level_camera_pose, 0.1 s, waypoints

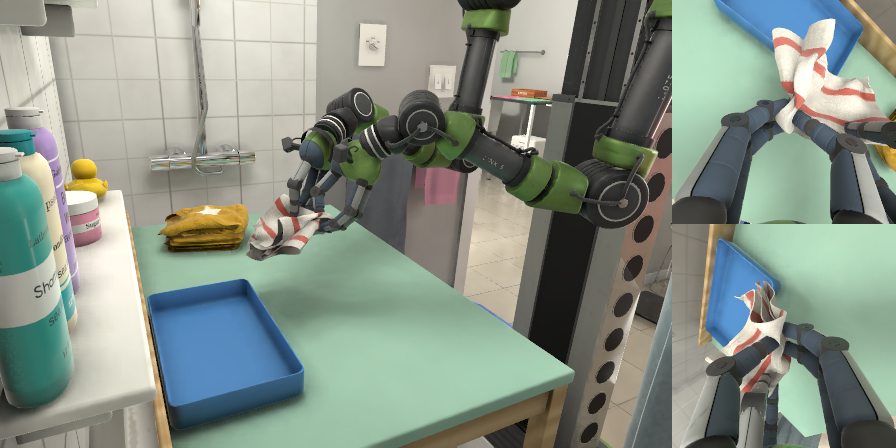R -62 276 832, -30 89 -35, 37 45 81, 0, tips 0 -12 144, 12 4 147, -12 3 146. L -5 277 761, -40 88 -25, -78 -19 60, 0, tips 0 16 143, 12 -2 146, -12 0 145. Base. Camera 1238, 1 34 94, 100 -3 0
R484569458470589465537545581000t500500500i500500500m500500500 L499569440460588475422481560000t500500500i500500500m500500500 B500500500

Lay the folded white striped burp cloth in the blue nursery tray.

R479569448t500529483i500476486m500478487 L491569428460588475422481560000t500473485i500523486m500520488 B499501500
